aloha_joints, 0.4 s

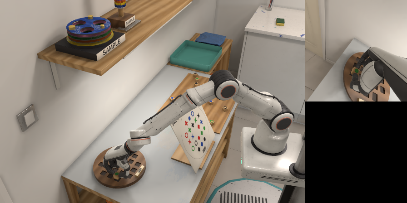R joints -24 47 80 -44 32 61, 765 277 803, -5 12 -99, 96 -25 -8, 10, tips 24 44 154, 25 86 156, 9 64 89, -15 61 79, -31 60 72. Torso joints 485. Base. Camera 368 1173 1971, 18 -78 -60, -98 -22 -2
[-0.417, 0.821, 1.400, -0.759, 0.560, 1.062, 0.07, 0.024, 0.044, 0.154, 0.025, 0.086, 0.156, 0.009, 0.064, 0.089, -0.015, 0.061, 0.079, -0.031, 0.060, 0.072, 0.485, 0.000, 0.000, 0.000]

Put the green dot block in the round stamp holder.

[-0.412, 0.850, 1.395, -0.773, 0.534, 1.090, 0.00, 0.025, 0.052, 0.151, 0.026, 0.077, 0.152, 0.009, 0.064, 0.089, -0.015, 0.062, 0.079, -0.031, 0.060, 0.072, 0.485, 0.000, 0.000, 0.000]
